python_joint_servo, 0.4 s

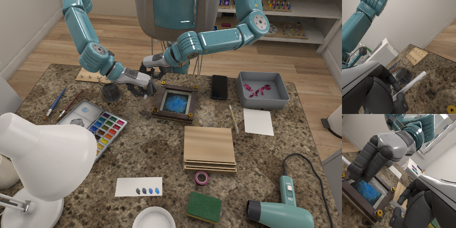R joints 89 22 -95 56 136 -55 -76, 590 -51 119, 1 21 -98, 1 98 21, 0, tips 17 35 106, 19 56 107, 6 44 64. L joints 67 17 -66 84 87 -58 -38, 491 -57 117, 0 -21 -98, -2 98 -21, 0, tips 18 -36 106, 19 -54 108, 7 -45 64. Torso joints 268. Base. Camera 1071 98 672, -60 -8 -80, -12 99 0
right.servo_j([1.550, 0.379, -1.665, 0.973, 2.372, -0.952, -1.328])
right.gripper.move(0.000)
right.move_thumb(0.017, 0.035, 0.106)
right.move_index(0.019, 0.056, 0.107)
right.move_middle(0.006, 0.044, 0.064)
left.servo_j([1.175, 0.305, -1.149, 1.458, 1.514, -1.007, -0.669])
left.gripper.move(0.000)
left.move_thumb(0.018, -0.036, 0.106)
left.move_index(0.019, -0.054, 0.108)
left.move_middle(0.007, -0.045, 0.064)
torso.move(0.268)
base.move(0.000, 0.000, 0.000)

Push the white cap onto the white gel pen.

right.servo_j([1.554, 0.405, -1.670, 1.032, 2.360, -0.916, -1.299])
right.move_thumb(0.018, 0.038, 0.105)
right.move_index(0.019, 0.054, 0.106)
left.servo_j([1.179, 0.291, -1.146, 1.432, 1.512, -1.002, -0.667])
left.move_thumb(0.018, -0.038, 0.105)
left.move_index(0.019, -0.050, 0.106)
